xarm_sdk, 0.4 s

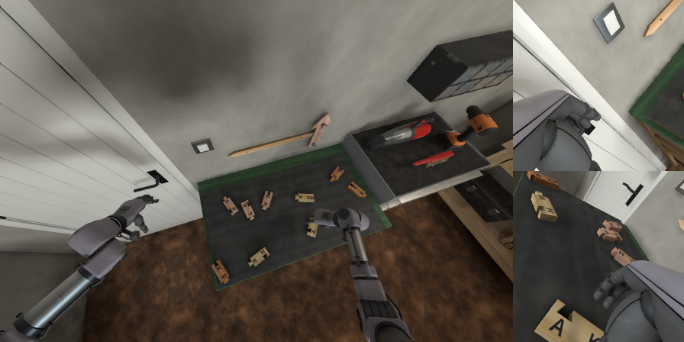R 381 -304 939, 0 0 -100, 33 94 0, 68, tips 15 6 124, 24 89 125, 5 88 125, -11 40 66, -27 38 59. L 377 422 1165, 0 0 -100, -100 0 0, 96, tips 15 12 123, 26 -105 124, 5 -106 125, -16 -106 122, -40 -102 103. Base. Head 0 63. Camera 223 0 1846, 45 0 -89, 0 -100 0
right.set_servo_cartesian([381.0, -304.5, 939.0, -179.8, 0.0, 160.6])
right.set_gripper_position(600)
right.move_thumb(15.4, 5.7, 124.5)
right.move_index(24.4, 89.3, 125.4)
right.move_middle(5.0, 87.6, 125.3)
right.move_ring(-11.3, 39.9, 66.1)
right.move_little(-27.0, 37.5, 59.5)
left.set_servo_cartesian([376.5, 421.9, 1164.5, -180.0, 0.0, -90.0])
left.set_gripper_position(850)
left.move_thumb(15.0, 12.0, 123.1)
left.move_index(25.9, -105.4, 124.4)
left.move_middle(5.0, -106.2, 125.3)
left.move_ring(-16.1, -106.3, 121.7)
left.move_little(-39.7, -102.0, 103.2)
base.move(0.0, 0.0, 0.0)
head.move(-0.1, 63.0)

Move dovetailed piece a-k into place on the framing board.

right.set_servo_cartesian([380.7, -304.6, 921.9, -179.8, 0.0, 160.6])
right.set_gripper_position(462)
right.move_thumb(15.4, 13.8, 124.5)
right.move_index(23.2, 78.9, 125.3)
right.move_middle(5.0, 78.1, 125.3)
right.move_ring(-11.3, 40.0, 66.9)
right.move_little(-27.0, 37.5, 60.5)
base.move(0.0, 0.1, 0.0)
